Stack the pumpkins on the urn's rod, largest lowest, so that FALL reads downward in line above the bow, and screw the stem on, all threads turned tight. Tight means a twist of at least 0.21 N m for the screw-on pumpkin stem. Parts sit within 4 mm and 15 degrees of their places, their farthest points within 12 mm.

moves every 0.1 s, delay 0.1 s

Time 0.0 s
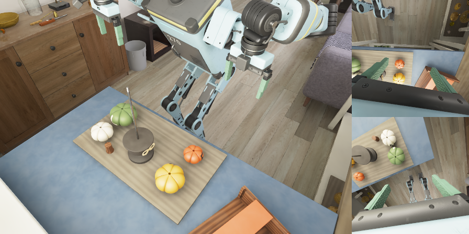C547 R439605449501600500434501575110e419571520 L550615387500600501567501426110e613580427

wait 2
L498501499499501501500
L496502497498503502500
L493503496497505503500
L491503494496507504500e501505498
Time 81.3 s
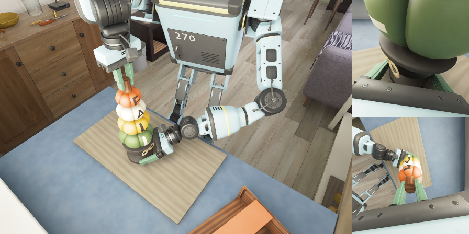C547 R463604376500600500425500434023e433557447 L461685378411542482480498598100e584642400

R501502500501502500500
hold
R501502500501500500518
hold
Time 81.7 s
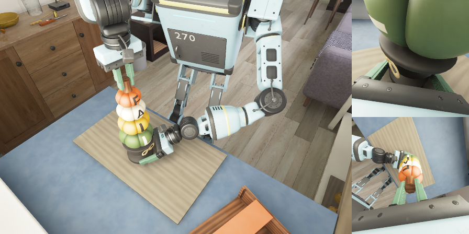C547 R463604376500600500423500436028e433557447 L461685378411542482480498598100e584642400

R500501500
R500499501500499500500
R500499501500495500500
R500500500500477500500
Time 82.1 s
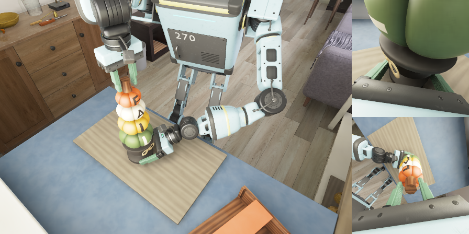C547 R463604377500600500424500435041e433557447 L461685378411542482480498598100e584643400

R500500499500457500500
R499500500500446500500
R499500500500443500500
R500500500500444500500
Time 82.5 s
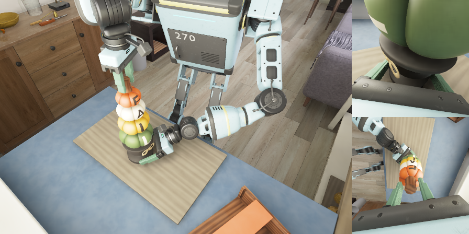C547 R463604376500600500488500401041e432560446 L461685378411542482480498598100e584643400

R500500500500444500500
R500500500500444500500
R500500500500444500500
R500500500500444500500
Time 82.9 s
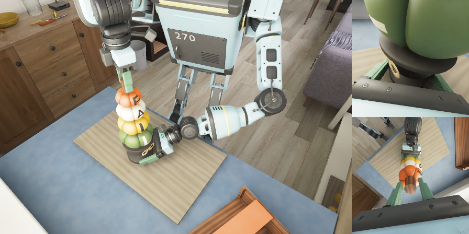C547 R463604376500600500565500424041e431563445 L461685378411542482480498598100e584643400

R500500500500444500500
R500500500500444501500
R500500499500444501500
R500500500500444500500
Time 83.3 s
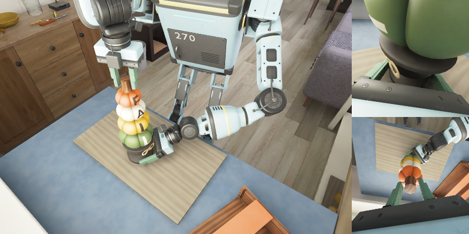C547 R463604376499600499599501486041e431565445 L461685378411542482480498598100e584643400

R500500500500443500500
R500500500500444500500
R500500500500444500500
R500500500501444500500e501501499
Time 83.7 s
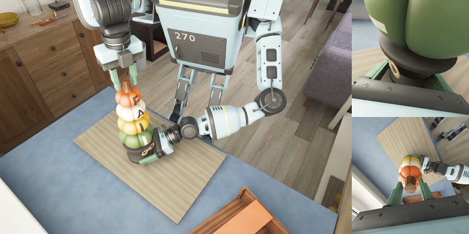C547 R463604376500600499570501572041e430567444 L461685378411542482480498598100e584643400

R500500500500444500500
R501500500500444500500
R500500500500444500500
R500500500500444500500
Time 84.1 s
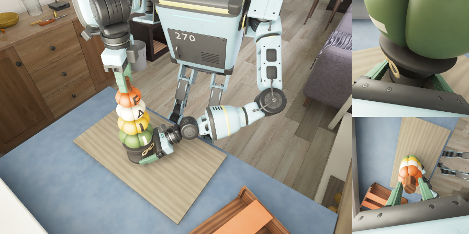C547 R463604376501600499495501600041e430568444 L461685378411542482480498598100e584643400

R500500500500444500500
R500500500500443501500
R500500500500444501500
R500500500500444500500e501497500
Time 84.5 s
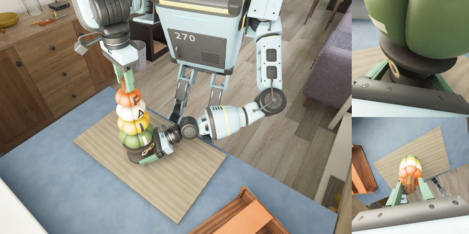C547 R463604376501600499430501571041e430570444 L461685378411542482480498598100e584643400

R500500500501444500500e502492502
R500499500500444500500
R500500500500448500500
R500500500500467500500
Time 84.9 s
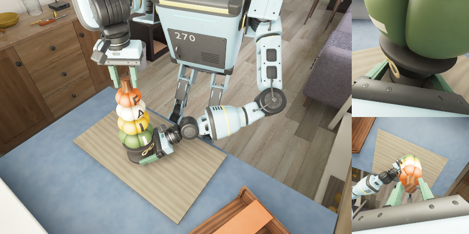C547 R463603376501600500401501488041e430569444 L461685378411542482480498598100e584643400

R500501500500487500500
hold
hold
R500500500500500500460
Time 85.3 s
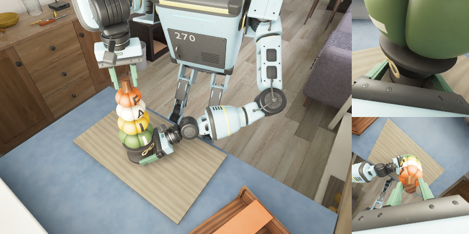C547 R463604376501600500403501477041e430569444 L461685378411542482480498598100e584643400

hold
hold
hold
R500500500500504500500
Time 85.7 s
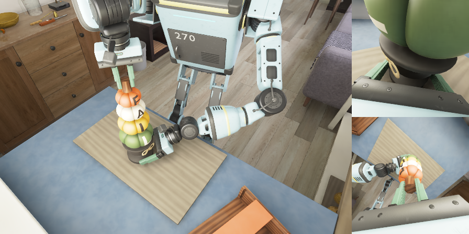C547 R463604376501600500403501476024e430569444 L461685378411542482480498598100e584643400

R500500500501524500500
R500500500501544500500
R500500500500553500500
R500500500500555500500
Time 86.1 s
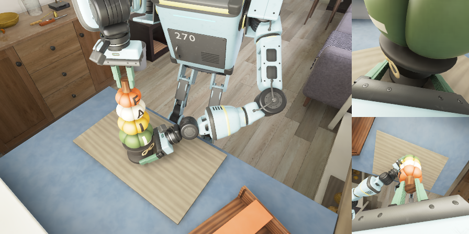C547 R463604376501600500402501520024e431569444 L461685378411542482480498598100e584643400

R500500500501556500500
R500500500501557500500e502493501
R500500500500556500500
R500500500500556500500
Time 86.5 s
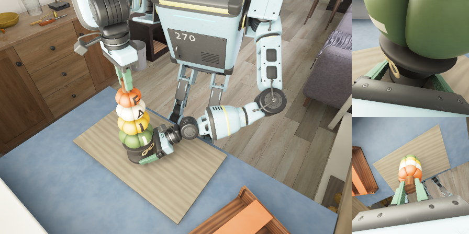C547 R463604376501600500449501586024e431567444 L461685378411542482480498598100e584643400

R500500500500556500500
R500500500500556500500
R500500500501556500500
R500500500501557500500
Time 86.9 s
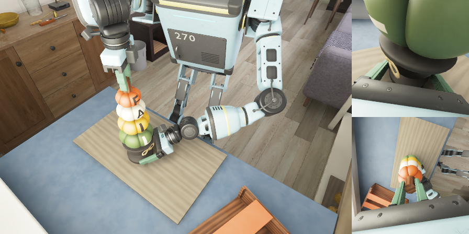C547 R463604376501600499528500596024e430565445 L461685378411542482480498598100e584643400

R501500500500557500500e501494502
R500500500500556500500
R500500500501555499500
R501500500501555499500
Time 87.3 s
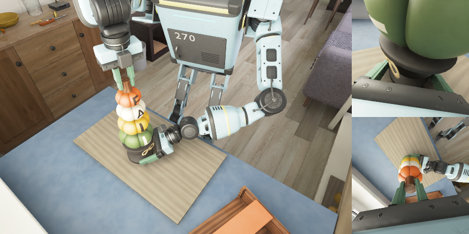C547 R463604376501600499590500544024e431563446 L461685378411542482480498598100e584642400

R501500500500556500500e503492502
R501500500500557500500
R500500500500556499500
R500500500500556499500
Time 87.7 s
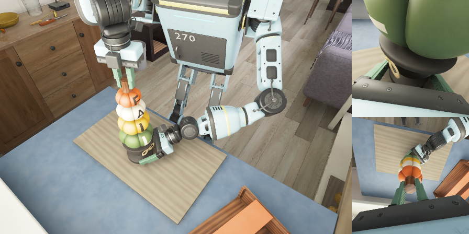C547 R463604376500600499589499454024e432560447 L461685378411542482480498598100e584643400

R501500500500556499500
R501500500500556499500e504491501
R501500500500556499500
R500501500500556500500
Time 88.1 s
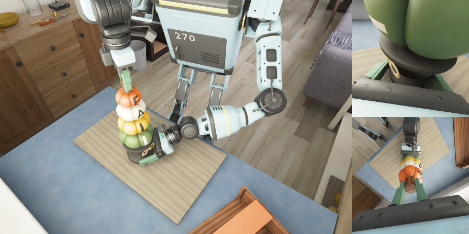C547 R463604376500600499526499403024e433556447 L461685378411542482480498598100e584642400

R500501500500556500500
R500501500500556499500
R501501500500557500500
R501501500501553500500
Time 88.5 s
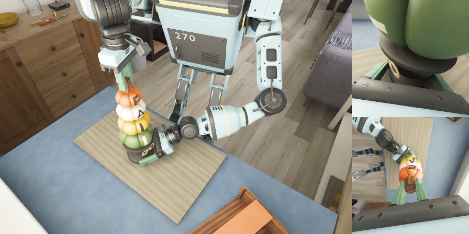C547 R463604376500600500446500416024e435554448 L461685378411542482480498598100e584642400

R500501500501533500500
hold
R500501501500502500500
hold
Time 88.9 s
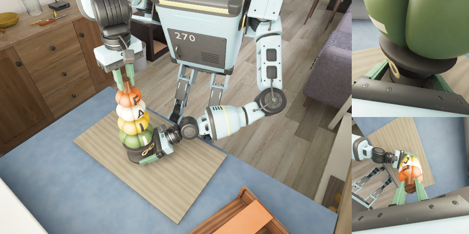C547 R463604376500600500424500435024e435553449 L461685378411542482480498598100e584642400

hold
R500501500501499499517
hold
R501500500500500500500
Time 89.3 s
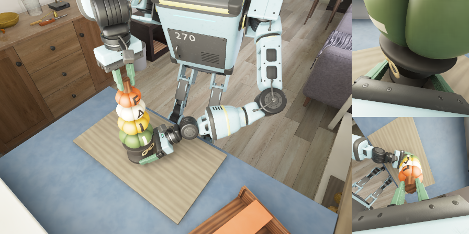C547 R463604376501600501424501435041e435553448 L461685378411542482480498598100e584642400

R500499500
R500499500500496500500
R499500500500477500500
R499501500500456500500e498503499
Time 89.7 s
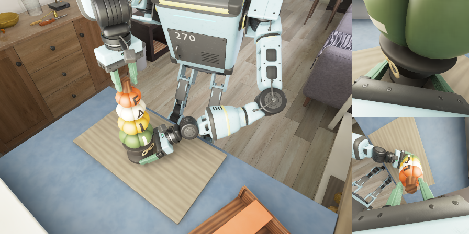C547 R463604377501600500428501431041e435553448 L461685378411542482480498598100e584642400

R499501500500446500500
R500500500500444500500
R500500500500444500500
R500500499500444500500
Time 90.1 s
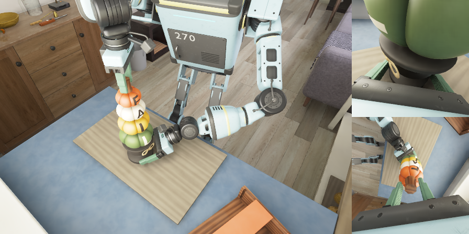C547 R463604377500600500509500400041e434556447 L461685378411542482480498598100e584643400

R500500500500444501500
R500500500500444501500
R500500500500444500500
R499501500501444500500
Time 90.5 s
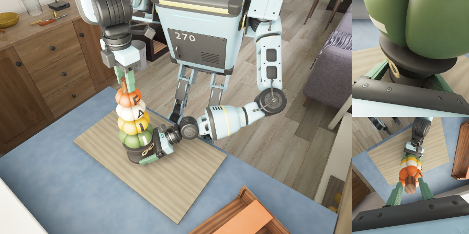C547 R463604376499600500572500431041e433558447 L461685378411542482480498598100e584643400

R499501500501444500500
R500500499500444500500
R500500500500443500500e498503500
R500500500500444500500 Le499498499
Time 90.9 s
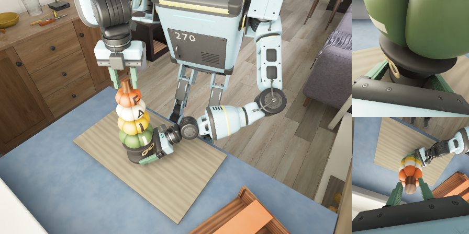C547 R463604376499600499598501517041e431562446 L461685378411542482480498598100e584643400

R501500500500444500500
R501500500500444500500
R500502500500444501500
R500500500500443500500
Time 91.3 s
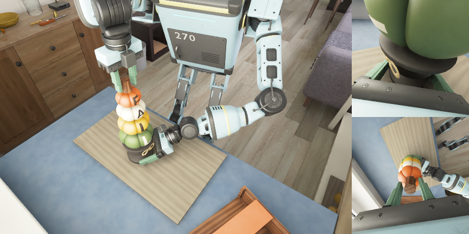C547 R463604376500600499562501578041e431563446 L461685378411542482480498598100e584642400

R500500500501444500500
R499501500501444500500
R500500500500444500500
R500500500500444500500
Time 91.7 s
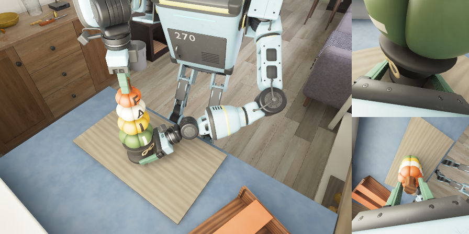C547 R463605376500600499484501599041e430566445 L461685378411542482480498598100e584642400

R500500500500444501500
R500501500500444501500
R501500500500444500500
R500501500501443500500
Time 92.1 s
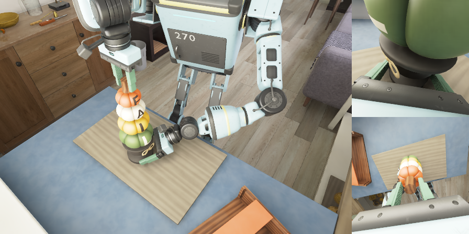C547 R463605376501600499411501546041e430569444 L461685378411542482480498598100e584642400

R500500500501444500500e502500499
R500500500500448500500
R500499500500467500500
R500501500500487500500
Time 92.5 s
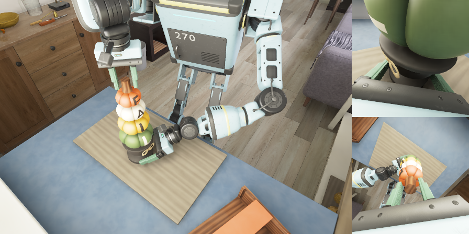C547 R463605376501600500402501479041e430569444 L461685378411542482480498598100e584642400

hold
hold
R500500500500501500460
hold
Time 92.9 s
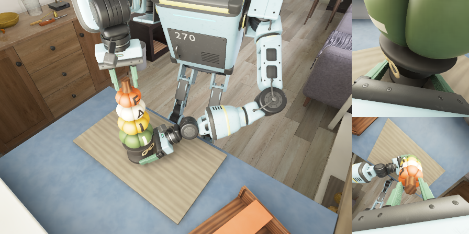C547 R463605376501600500403501477036e430569444 L461685378411542482480498598100e584642400

hold
hold
R500500501500503500500
R500500501500523500500
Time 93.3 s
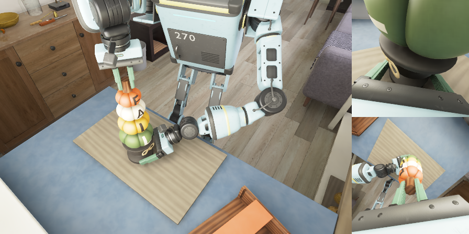C547 R463605376501600499402501478023e430569444 L461685378411542482480498598100e584642400

R500500500501544500500
R500500500501554500500
R500500501501556500500
R500500501501556500500
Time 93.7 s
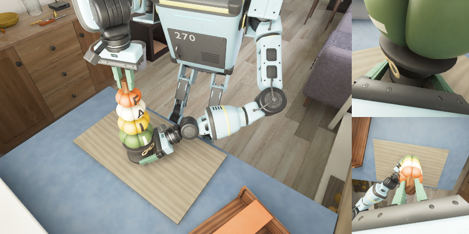C547 R463605376501600499413501549023e430568444 L461685378411542482480498598100e584642400

R501500501501556499500
R501500501501555499500e500494503
R501500501501556499500
R501500500501557499500
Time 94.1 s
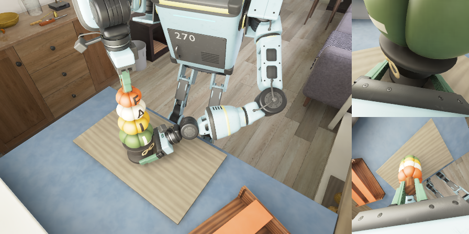C547 R463605376501600499466501594023e430567444 L461685378411541482480498598100e584642400

R501500500501556499500
R501500500500556499500
R501500500500557499500
R501500500501556499500
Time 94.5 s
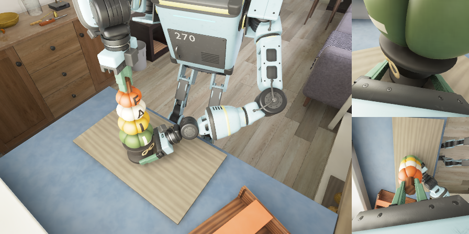C547 R463605377501600499547500588023e430565445 L461685378411542482480498598100e584642400

R501500500500556499500e501492502
R501500500500556499500
R500500499500556499500
R501500499500556499500
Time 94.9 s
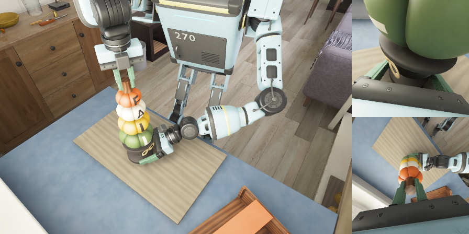C547 R463605377501600499597500525023e431562446 L461685378411542482480498598100e584642400

R501500499500557499500
R500501500500556499500
R500501500500556499500e502492503
R500501499500556499500
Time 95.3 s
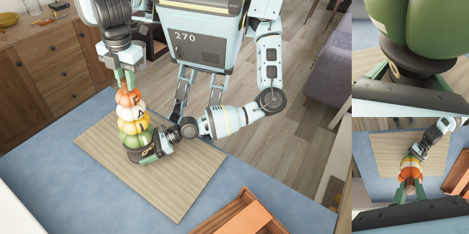C547 R463605377500600499584499445023e431560446 L461685378411542482480498598100e584642399

R500501499500556499500
R500501499500556499500
R500501500500556499500
R500501500500556499500
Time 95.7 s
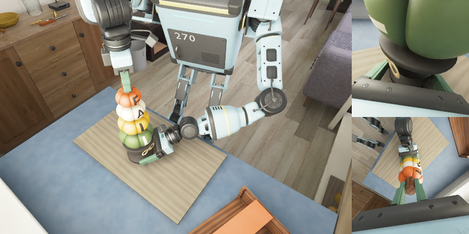C547 R463605376500600499516499401023e433557447 L461685378411542482480498598100e584642399

R500501500500557499500
R500501500500557499500
R500501500500552500500e505490504
R500501500500533500500
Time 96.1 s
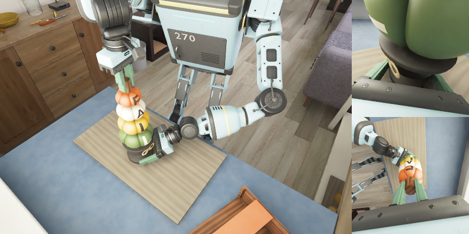C547 R463605376500600499438500422023e434554448 L461685378411542482480498598100e584642400

R500501500500512500500
hold
hold
R500501501500500499518
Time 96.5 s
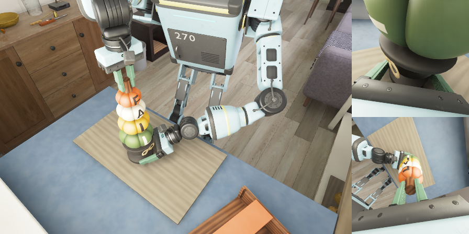C547 R463605376500600499424500435023e436552449 L461685378411542482480498598100e584642400

hold
hold
hold
R500499500500496501500
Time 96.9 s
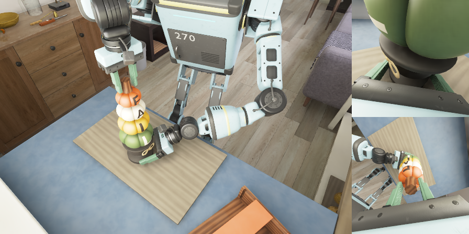C547 R463605376501600499424500435041e435552449 L461685378411542482480498598100e584642400

R500500500500477501500
R500500499500456500500
R499500500501446500500
R499499500500444501500
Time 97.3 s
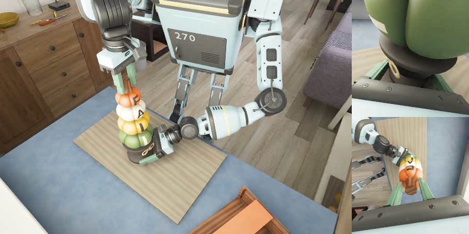C547 R463605376501600500467500405041e434555448 L461685378411542482480498598100e584642400

R500500500500444500500
R500500500500443500500
R500500500500444500500
R500500500500444501500
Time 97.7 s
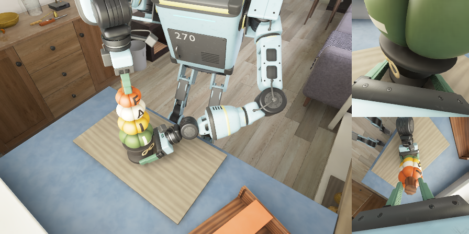C547 R463605376500600500548500412041e432558447 L461685378411542482480498598100e584642400

R500500500500444501500
R500500500500444500500e498504499
R499500500500444500500
R500500499500444500500
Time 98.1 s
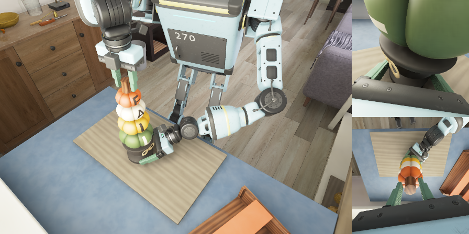C547 R463605376500600499597500476041e431561446 L461685378411542482480498598100e584642400

R500500499500444501500
R500500500500444501500
R500500500500444500500
R500500500501444500500
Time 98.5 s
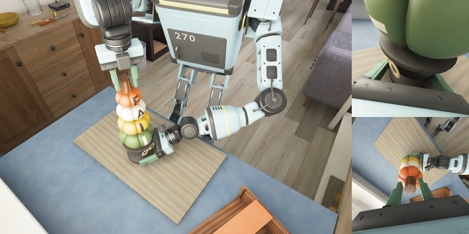C547 R463605376500600499583501556041e430563446 L461685378411542482480498598100e584642400

R500500500500444501500
R500500500500444501500e499503499
R500500500500444500500
R500500500500444500500
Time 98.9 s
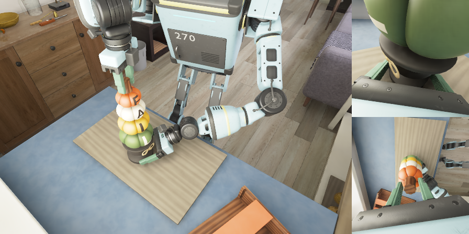C547 R463605376500600498515502599041e430565445 L461685378411542482480498598100e584642400

R500500500501444500500
R500500500501444501500
R500500500500444501500
R500500500500444500500
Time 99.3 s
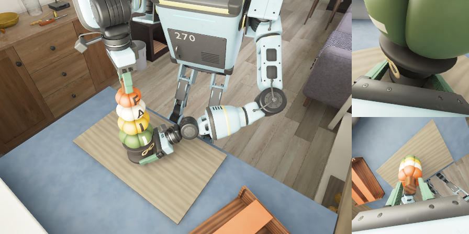C547 R463605376500600499437501578041e430568444 L461685378411542482480498598100e584642400

R500500500500444500500
R500500500500444500500e501501498
R500500500500444501500
R500500500500448501500
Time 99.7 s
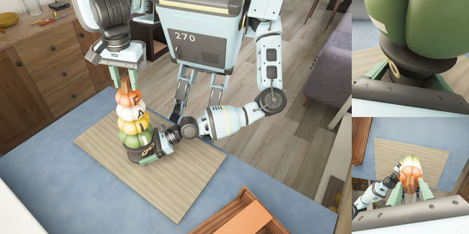C547 R463605376501600499400501507041e430569444 L461685378411542482480498598100e584642400

R500501500501466500500
hold
R500500500500498500500
hold
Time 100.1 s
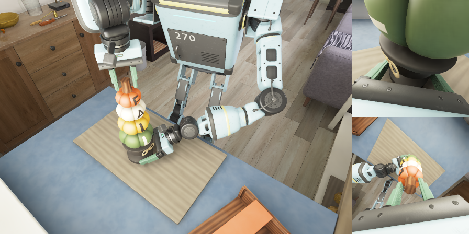C547 R463605376501600500403501477041e430570444 L461685378411542482480498598100e584642400

R500499500500500500460
hold
hold
hold
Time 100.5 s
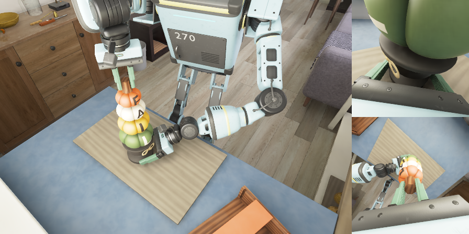C547 R463605376501600500403501476025e430570444 L461685378411542482480498598100e584642400

R500500500500504500500
R500500500500523500500
R500500500500544500500
R500500500500554500500
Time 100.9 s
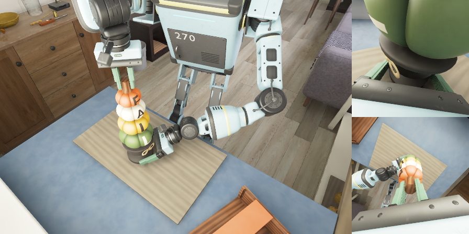C547 R463605376501600499400501509024e430569444 L461685378411542482480498598100e584642400

R500500500500556500500e500495502
R500500500501556500500
R500500500501556500500
R500501500500556500500
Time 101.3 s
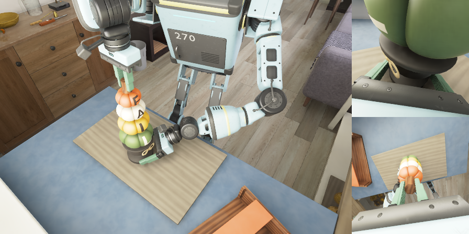C547 R463605376501600500432501573024e430568444 L461685378411542482480498598100e584642400

R500501500500556500500
R500501500501556500500e501494503
R500501500501556500500
R501501500501557500500
